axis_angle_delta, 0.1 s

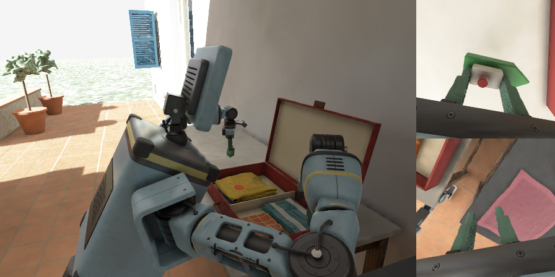R 428 -320 1040, 1 0 -100, 73 -68 1, 30. L 561 561 938, 1 1 -100, -45 -90 -1, 45. Base. Camera -34 -797 1480, 30 90 -31, 94 -33 -3

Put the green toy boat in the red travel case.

right position: 0.0 0.0 0.0
left position: -0.8 -3.2 1.7; rotation: -0.05 0.02 -1.00 3.5; gripper: 4.1
base: 0.0 0.0 0.0
